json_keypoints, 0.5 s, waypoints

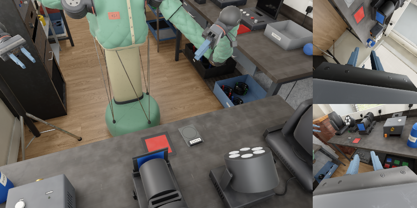R 535 -466 285, 76 53 -38, 54 -84 -10, 34. L 721 211 292, 34 -80 -50, 51 -29 81, 34. Camera 1395 -175 788, -67 20 -72, 30 95 -2
{"right": {"points": [443.8, -529.8, 330.3, 520.0, -443.1, 287.8, 549.4, -488.4, 282.5]}, "left": {"points": [680.1, 306.3, 351.8, 735.0, 203.0, 313.7, 707.1, 218.6, 269.8]}}

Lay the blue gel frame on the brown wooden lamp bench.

{"right": {"points": [444.2, -529.5, 330.1, 520.3, -442.7, 287.7, 549.7, -488.0, 282.5]}, "left": {"points": [758.7, 235.2, 335.3, 782.6, 124.1, 288.3, 781.3, 155.7, 244.2]}}
